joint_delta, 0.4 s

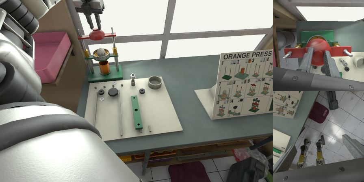R joints 124 33 -109 73 -63 99 -143, 505 -211 407, 0 0 -100, 0 -100 0, 110. L joints 91 74 -74 60 76 -94 -160, 449 622 294, 15 15 -98, 58 -81 -3, 27. Torso joints 467. Base. Head 41 48. Camera 99 52 539, 50 44 -74, 66 -75 0

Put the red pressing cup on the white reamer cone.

R500500500500500500500500 L486503497510500511508473 B500500500
